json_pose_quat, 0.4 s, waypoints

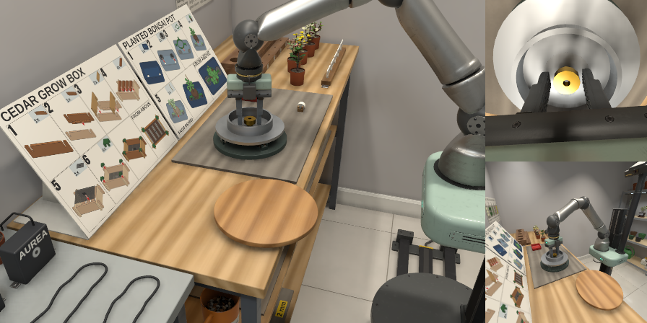R 605 100 76, 0 0 -100, -95 -32 0, 39. Base. Camera 257 1136 636, 28 -80 -53, -95 -33 -2
{"arm": {"position": [0.605, 0.100, 0.076], "rotation": [0.001, -0.814, 0.581, 0.000], "gripper": 0.039}, "base": [0.000, 0.000, 0.000]}

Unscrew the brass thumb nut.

{"arm": {"position": [0.605, 0.100, 0.075], "rotation": [-0.001, -0.489, 0.872, -0.001]}}
